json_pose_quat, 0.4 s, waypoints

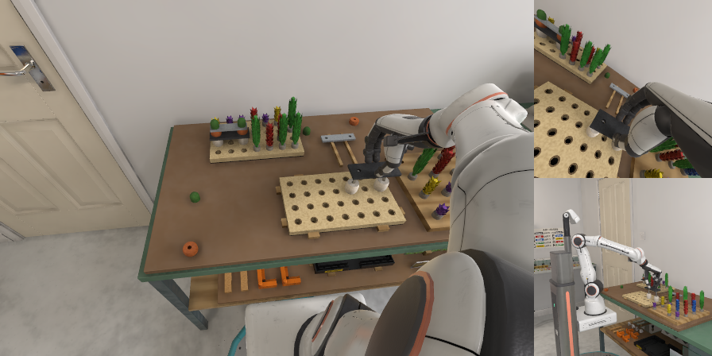R 448 -189 146, 5 1 -100, 100 -3 5, 28, tips 20 42 176, 33 90 177, 9 94 178, -15 61 80, -31 59 72. Base. Camera 17 148 629, 65 -6 -76, -10 -100 0
{"arm": {"position": [0.448, -0.189, 0.146], "rotation": [0.014, 0.718, 0.696, 0.020], "gripper": 0.028, "thumb": [0.020, 0.042, 0.176], "index": [0.033, 0.090, 0.177], "middle": [0.009, 0.094, 0.178], "ring": [-0.015, 0.061, 0.080], "little": [-0.031, 0.059, 0.072]}, "base": [0.000, 0.000, 0.000]}

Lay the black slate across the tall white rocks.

{"arm": {"position": [0.448, -0.189, 0.121], "gripper": 0.014, "thumb": [0.023, 0.061, 0.170], "index": [0.032, 0.083, 0.175], "middle": [0.009, 0.083, 0.174], "ring": [-0.015, 0.061, 0.081], "little": [-0.031, 0.059, 0.074]}, "base": [0.000, 0.001, -0.001]}
